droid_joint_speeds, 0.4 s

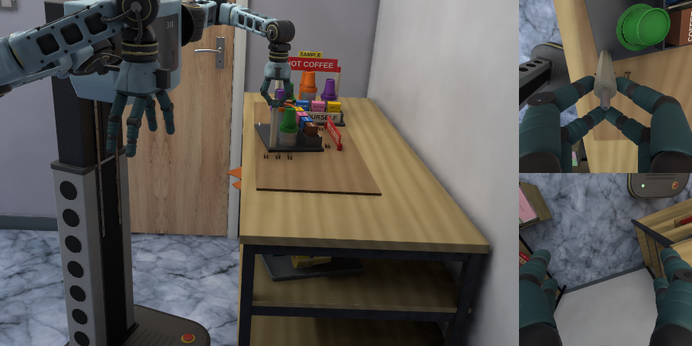R joints -49 80 75 124 99 -115 -63, 319 -411 308, 0 0 -100, 0 100 0, 112, tips 19 -66 131, 19 66 131, -19 66 131, -19 -66 131. L joints 80 106 -85 134 -92 84 46, 304 389 176, 0 0 -100, 95 30 0, 17, tips 18 16 131, 19 -17 131, -19 -6 127, -19 5 127. Torso joints 778. Base. Camera 800 -1176 619, -30 87 -39, 94 35 6

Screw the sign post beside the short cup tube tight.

[-0.01, 0.00, -0.01, 0.00, -0.01, 0.01, 0.00, 0.00, 0.000, 0.000, 0.000, 0.000, 0.000, 0.000, 0.000, 0.000, 0.000, 0.000, 0.000, 0.000, 0.08, 0.15, -0.10, 0.09, -0.02, 0.00, -2.15, 0.98, 0.000, 0.000, 0.000, 0.000, 0.000, 0.000, 0.000, 0.000, 0.000, 0.000, 0.000, 0.000, 0.004, 0.000, 0.000, 0.000]
